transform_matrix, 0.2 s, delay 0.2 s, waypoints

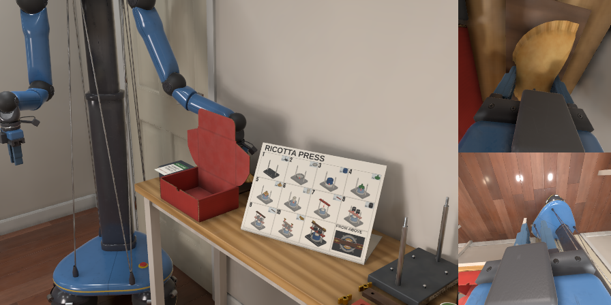R 426 -242 159, 0 0 -100, -77 -64 0, 26. L 326 570 38, -6 -4 -100, -59 81 0, 69. Base. Camera 2238 450 841, -94 5 -35, 5 100 -1
right matrix: 0.643 -0.766 0.000 0.426 -0.766 -0.643 0.005 -0.242 -0.004 -0.003 -1.000 0.159; gripper: 0.026
left matrix: -0.808 -0.587 -0.057 0.326 -0.585 0.810 -0.042 0.570 0.071 -0.001 -0.998 0.038; gripper: 0.069
base: 0.000 0.000 0.000

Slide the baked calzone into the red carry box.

right matrix: 0.644 -0.765 -0.006 0.426 -0.765 -0.644 0.003 -0.242 -0.006 0.002 -1.000 0.159
left matrix: -0.808 -0.587 -0.057 0.328 -0.585 0.810 -0.043 0.570 0.071 -0.001 -0.997 0.070; gripper: 0.065
base: 0.000 0.000 -0.001
